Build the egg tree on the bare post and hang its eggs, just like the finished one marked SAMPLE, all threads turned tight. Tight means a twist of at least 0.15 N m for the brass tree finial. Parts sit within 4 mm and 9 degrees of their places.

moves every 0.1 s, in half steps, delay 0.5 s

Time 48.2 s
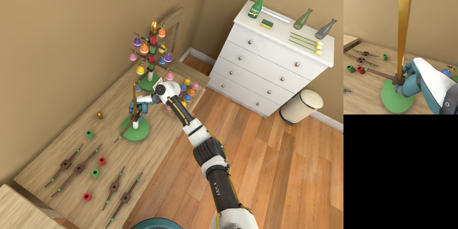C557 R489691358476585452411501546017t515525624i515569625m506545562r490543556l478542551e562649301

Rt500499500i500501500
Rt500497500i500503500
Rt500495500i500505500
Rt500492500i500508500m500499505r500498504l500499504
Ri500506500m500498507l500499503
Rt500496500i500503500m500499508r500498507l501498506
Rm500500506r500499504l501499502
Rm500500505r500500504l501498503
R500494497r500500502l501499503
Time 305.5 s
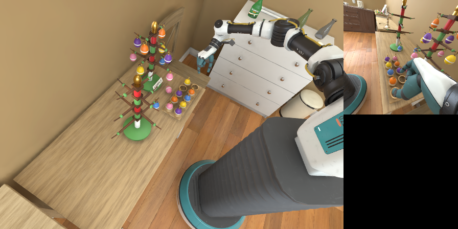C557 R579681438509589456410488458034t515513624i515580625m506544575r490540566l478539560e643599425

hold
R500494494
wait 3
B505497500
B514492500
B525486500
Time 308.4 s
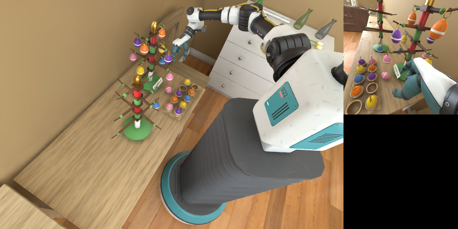C557 R542681457509589456410488459034t515513624i515580625m506544575r490540566l478539560e607599444

R484554455493512498500
R488550460496506498500
R489546467
R493536474
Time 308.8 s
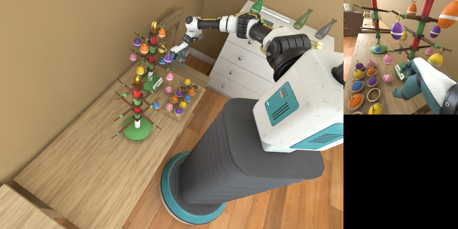C557 R540690449506585448406488468034t515513624i515580625m506544575r490540566l478539560e609609441

R495524483
R498510489
hold
hold
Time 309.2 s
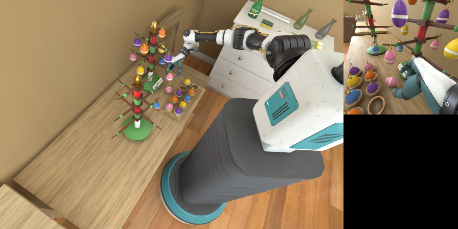C557 R536702440502582442404487477034t515513624i515580625m506544575r490540566l478539560e609621435

hold
hold
hold
hold
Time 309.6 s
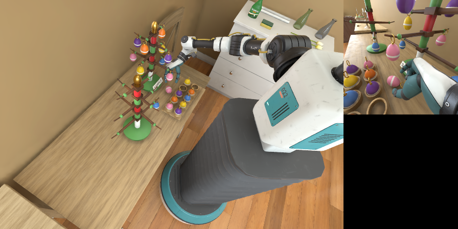C557 R535708437502581442404486477034t515513624i515580625m506544575r490540566l478539560e607627432

R501498501
hold
hold
hold
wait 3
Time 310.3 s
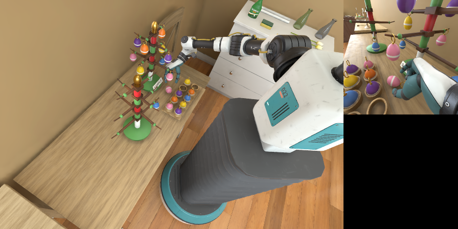C557 R535708437502582442404486477034t515513624i515580625m506544575r490540566l478539560e607627432

R498504489
R497514481
R493526474499502501500
R492532473
R492530473
R494524478
R497518484
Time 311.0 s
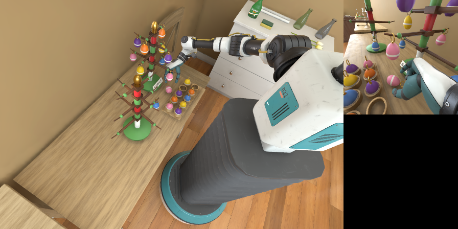C557 R535709436502582442404486477034t515513624i515580625m506544575r490540566l478539560e606629430

R498514489
R498506491
hold
hold
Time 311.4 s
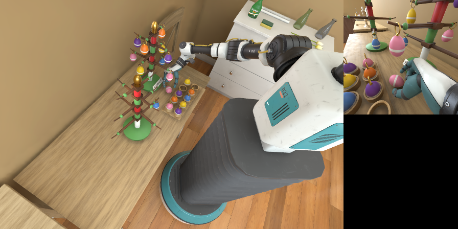C557 R533716431501581442404486478034t515513624i515580625m506544575r490540566l478539560e604634426

hold
hold
hold
hold
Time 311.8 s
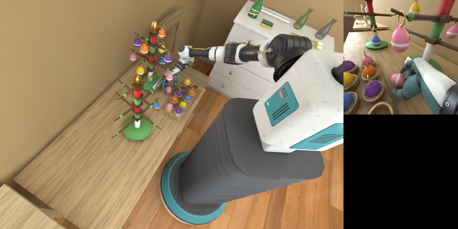C557 R532719430501581442404486478034t515513624i515580625m506544575r490540566l478539560e602636424

Rt500505500i500495500
hold
Rt500505500i500495500
Rt500504500i500495500
Rt500504500i500495500
Rt500504500i500496500
Rt500504500i500496500
Rt500501500i500499500
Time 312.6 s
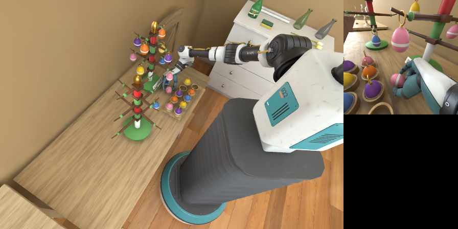C557 R532719430501581442403486478028t515517624i515576625m506544575r490540566l478539560e602636425

Rt500505499i500495499m500500498r500500499l500500499
Rt500508498i501491498m500500497r500500497l501500497
Rm500500497
Rt500509498i501491498m500500497r500500497l501501497
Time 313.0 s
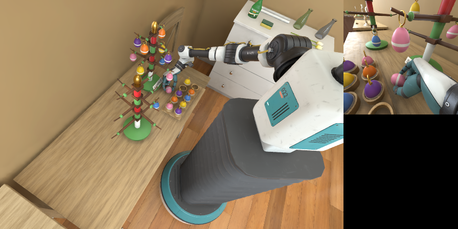C557 R532719430501581442403486478022t516521625i515572626m506544575r490540566l478539560e602636425

R501490499m500500497r500500497l501500497
R504478499m500500497l501500498
R507462507t501508499m500500497r500500497l500500498
R511444522
R525434537504494502500m500500497r500501497l500500498
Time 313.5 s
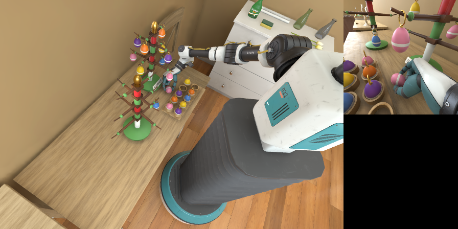C557 R532719430501581442403486478020t515522624i516571625m506544572r490540563l479539558e602636425

R547432544509484508500
R563436538511476512500m500500497l500501498
R570440521509470516500
R567444491505466517500m500501498r499501499
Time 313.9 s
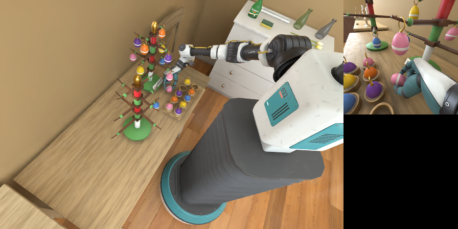C557 R533716430501581442404486478020t515522624i516571625m506544568r490540560l479539555e605633427

R559452458497464518500
R548460428491466516500m500501499r500501499l500501499
R535468404486468515500
R522474392485470510500
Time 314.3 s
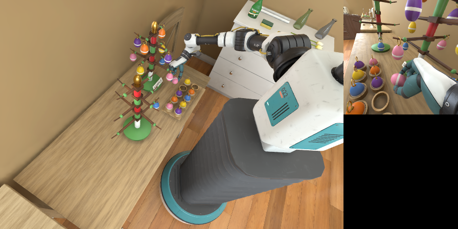C557 R541703439503584446407483468020t515522624i515571625m506544565r490540558l479540553e612619436

R511480386487470509500r500502499
R501484387492470512500
R488488387499472517500
R478490397507472523500
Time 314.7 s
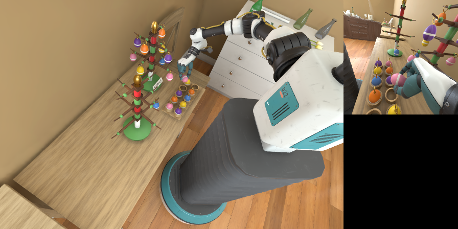C557 R554694432505585448420472447021t515522624i515571625m506545563r490541557l478541552e615604443

R471492410513474526500
R466494426515478529500
R464496436517482531500
R464498444519484531500
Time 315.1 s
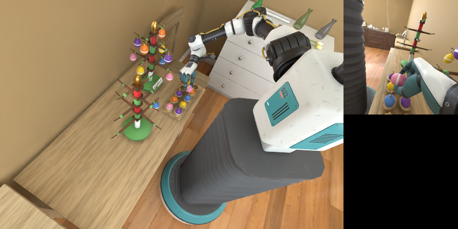C557 R557691410510581443435462434021t515522624i515571625m506545563r490543556l478542551e615603443

R462498448519486531500
R460500455519488531500
R461502459519490534500
R461502462519490534500
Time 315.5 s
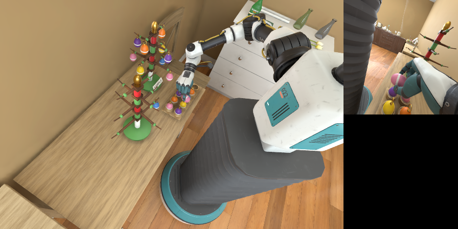C557 R551690392505587450456458421021t515522624i515571625m506545563r490543556l478542551e617609441

R462504464521492535500
R462504467519494534500
R466506468519494534500
R471508470519496534500
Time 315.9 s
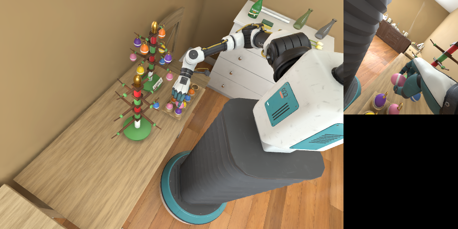C557 R543690382490592462473461412021t515522624i515571625m506545563r490543556l478542551e619618437

R475510472518496532500
R480512472517496531500
R483516472515498532500
R487518474514498531500
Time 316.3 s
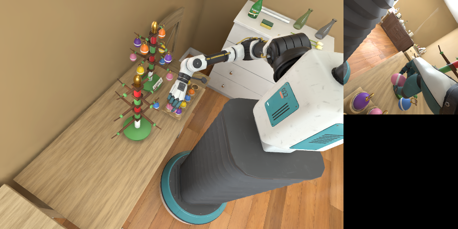C557 R534691376470592474487469406021t515522624i515571625m506545563r490543556l478542551e623630428

R492520475512498532500
R496522477511498530500
R501526480511500530500
R507530481511500528500
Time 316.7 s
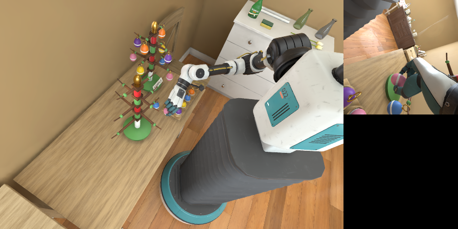C557 R528693371451586484496480402021t515522624i515571625m506545563r490543556l478542551e627642415

R512532484511500528500
R518534484508500527500
R525538486507500526500
R528536489506500522500
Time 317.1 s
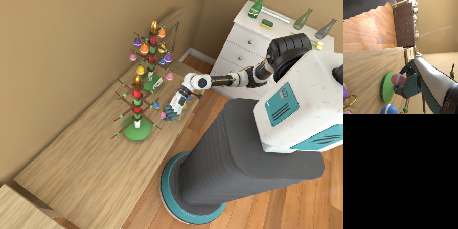C557 R525697366433574491501488401021t516522624i515571625m506545563r490543556l478542551e633649402

R523528493505500517500
R514516495502500511500
R506508498
R500502497500500500500
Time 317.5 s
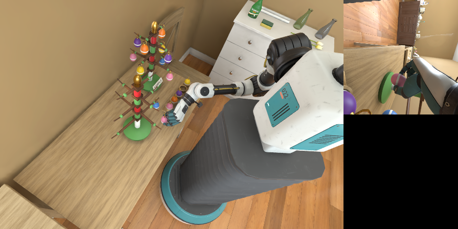C557 R527703363420560496502496400021t516522624i515571625m506545563r490543556l478542551e640651393

R499498499
hold
hold
hold
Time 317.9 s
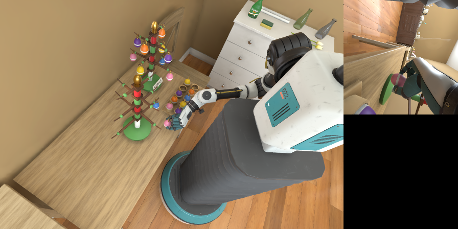C557 R532709362413549498502499400021t516522624i515571625m506545563r490543556l478542551e644650390

hold
hold
hold
hold
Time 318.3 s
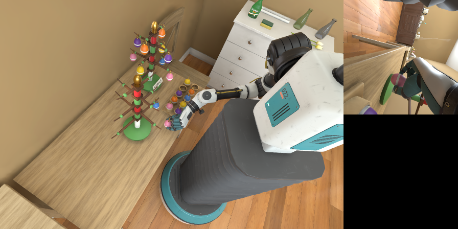C557 R532709362413549498502499400021t516522624i515571625m506545563r490543556l478542551e644650390

R496500498
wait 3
R499510499501502499500
R499522499
R500532500503504500500
R500532500
R500526500503502500500
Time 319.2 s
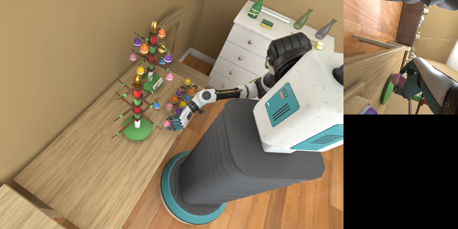C557 R532710362413549498502499400021t516522624i515571625m506545563r490543556l478542551e644650390

R499516499
hold
hold
R499498499
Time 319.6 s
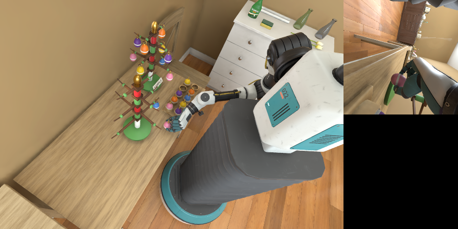C557 R532715362413549500500500400021t516522624i515571625m506545563r490543556l478542551e643651388

hold
hold
Rt500504499i500496499
Rt500499500i500499500
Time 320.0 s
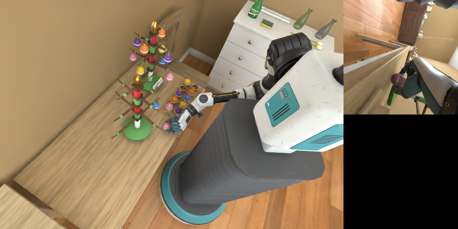C557 R532718363413549501500501400021t516522624i515571625m506545563r490543556l478542551e642652387

Rt500498500i500502500
Rt500496500i500504500
Rt500491500i500510500m500499503r500499502l500499501
Rt500492500i500508500m500499507r500496504l500499504
Rt500495500m500498507r500499505l500499503
Rm500499507r500499503l501499505
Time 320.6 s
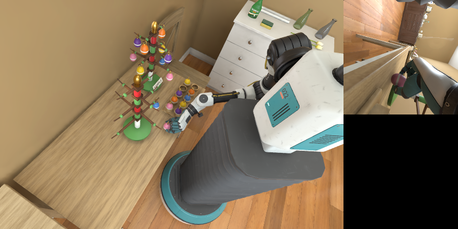C557 R532718363413549501500501400023t515521624i515571625m506545563r490543556l478542551e642652387

Rm500500505r499501505
Rl500500503
Rl500500502
Rm500500501r500500502
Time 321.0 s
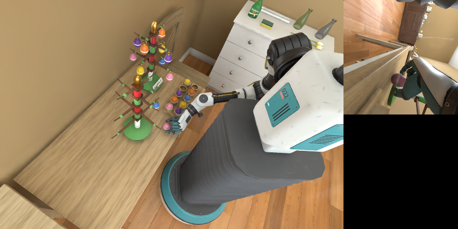C557 R532718363413549501500501400034t515513624i515580625m506544568r490541559l478540553e642652387

hold
Rl501500501
Rr500499501
Rl501499501
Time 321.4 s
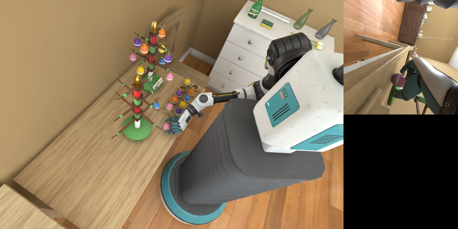C557 R532718363413549501500501400035t515512624i515581625m506543573r490541563l478540557e642652387

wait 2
R507490499
R517482498
R533468498
R541462498
R540464500500500494500
R530474500499502490500
R517486501497504481500
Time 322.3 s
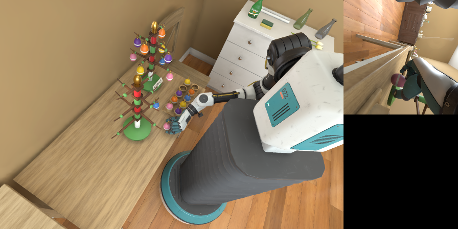C557 R533717363413549501500501400035t515512624i515581625m506543574r490540566l479539560e643652387

R510494502497504473500
R505496503496506466500
R505492506495508464500
R504488507497510463500
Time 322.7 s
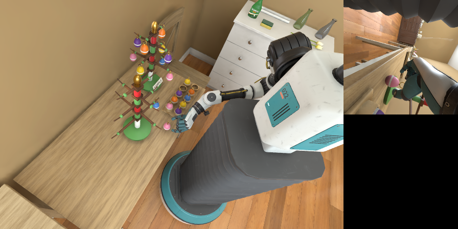C557 R540711363414550501500501400035t515512624i515581625m506543574r490540566l479539560e651646390

R501482507497512463500
R495476507494514463500
R491470508494514463500
R485464510495516464500
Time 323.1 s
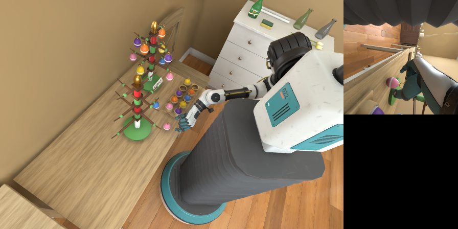C557 R544710363424564502497499400035t515512624i515581625m506543574r490540566l479539560e652646389

R482460513495516464500
R479460513495516464500
R475464517495516464500
R471470518494514466500
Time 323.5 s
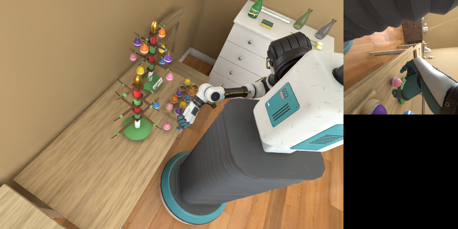C557 R545707366445584504487496401035t515512624i515581625m506543574r490540566l479539560e648648391

R470476521492514464500
R470484521492512467500
R472488520490510471500
R479492516493508480500
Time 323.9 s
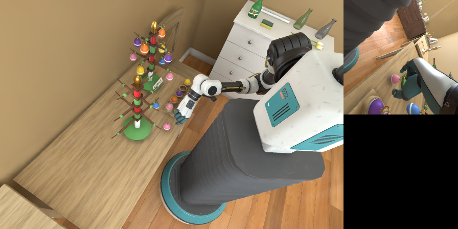C557 R543701368465594505477497403035t515512624i515581625m506543574r490540566l479539560e641649396

R487494509497506487500
R494496502
R497498500
hold
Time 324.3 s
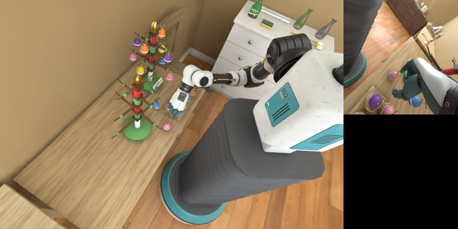C557 R539696373489599502467498405035t515512624i515581625m506543574r490540566l479539560e628649405

hold
hold
B500501505
B501502519
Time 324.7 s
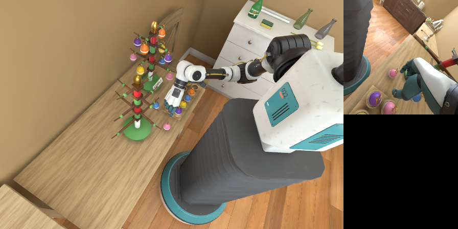C557 R536696375499600499463499407035t515512624i515581625m506543574r490540566l479539560e621648408

B503503535
B504503543
B504503538
R497498497499500499500 B503502523
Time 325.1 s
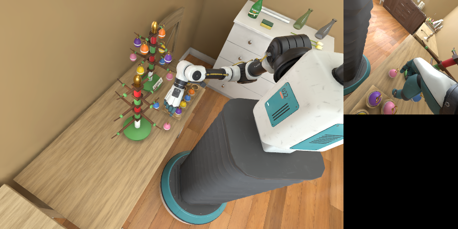C557 R536696375499600499464499407035t515512624i515581625m506543574r490540566l479539560e621648409

hold
hold
B500500500
Rt500499500i500502501m500500501
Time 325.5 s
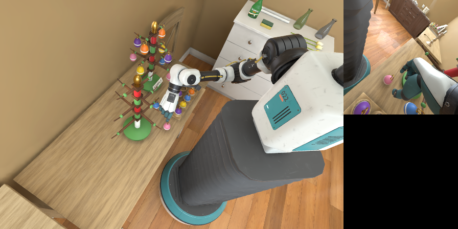C557 R529696366499600499473499404035t515512624i515581625m506543574r490540566l479539560e612648408

Rt500494501i501509501m499501513r500500504l500500501
Rt500485501i503515501m498513534r499503529l501496514
Rt500480499i505517500m498543547r498531552l498512540
Rt500482498i505515498m499554536r496555549l494544546
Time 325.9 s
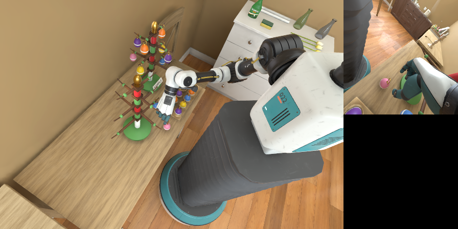C557 R528696363500600498476498403035t515512624i515581625m506543574r490540566l479539560e607648408

Ri503509498m500547516r499556527l492566526
Rm500526502r499539504l492552504
Rm500512499r501519498l499525494
Rl501508496
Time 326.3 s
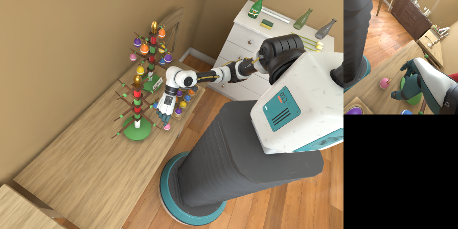C557 R528696363500600498476498403054t515502626i517593626m505548599r489539584l480535569e607648408

Rl501504498
hold
hold
hold
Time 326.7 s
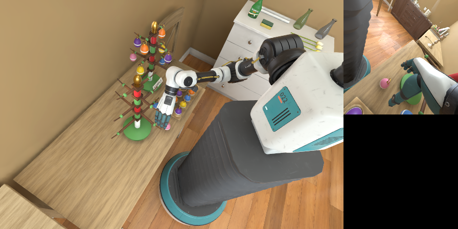C557 R528696363500600498476498403096t515488623i521605624m504605626r487603622l471601604e607648408

R500506497t500512501i500494501m500492500r500493500l500495503
R503518497t500517501i500489501m500487500r500488500l501491505
R506536498500498500500t500515501i500486500m500487500r500489500l501490505
R506552498t500513500i500489500m500487500r500489500l501491504
R507560499t500507500i500488500m500488500r500489500l500491502
